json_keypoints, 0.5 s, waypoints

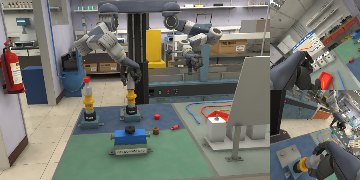R 536 -135 200, 0 0 -100, -40 92 0, 43, tips 15 18 124, 23 76 125, 6 75 125, -10 40 66, -21 39 60. L 500 208 213, 52 1 -85, -85 0 -52, 34, tips 16 -13 109, 15 -81 110, 6 -44 74, -9 -40 66, -21 -39 59. Base. Camera 1572 -254 488, -94 13 -30, 14 99 -3
{"right": {"points": [536.5, -134.8, 320.0, 548.8, -163.8, 199.9, 523.7, -106.0, 200.0], "thumb": [15.0, 17.8, 124.3], "index": [23.3, 76.0, 124.9], "middle": [6.0, 75.5, 124.7], "ring": [-9.7, 40.4, 65.7], "little": [-21.1, 39.0, 59.6]}, "left": {"points": [437.4, 207.3, 315.5, 476.5, 207.9, 198.9, 523.0, 207.9, 227.1], "thumb": [15.5, -12.8, 109.0], "index": [15.2, -80.5, 110.3], "middle": [6.4, -43.9, 74.2], "ring": [-9.5, -40.5, 65.8], "little": [-21.3, -38.9, 59.3]}, "base": [0.0, 0.0, 0.000]}

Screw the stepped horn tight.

{"right": {"points": [537.0, -134.5, 320.4, 559.2, -147.2, 200.4, 514.1, -122.2, 200.4], "thumb": [15.1, 24.3, 124.3], "index": [23.3, 70.1, 124.9], "middle": [6.0, 69.2, 124.7], "ring": [-9.8, 40.6, 65.7], "little": [-20.9, 38.9, 59.6]}, "left": {"points": [437.3, 208.3, 315.4, 476.4, 208.8, 198.8, 522.9, 208.9, 227.1], "thumb": [15.5, -12.7, 109.1], "index": [15.0, -80.9, 110.7], "middle": [6.4, -43.9, 74.3], "ring": [-9.5, -39.8, 65.5], "little": [-21.0, -39.0, 58.8]}, "base": [0.1, 0.1, 0.000]}
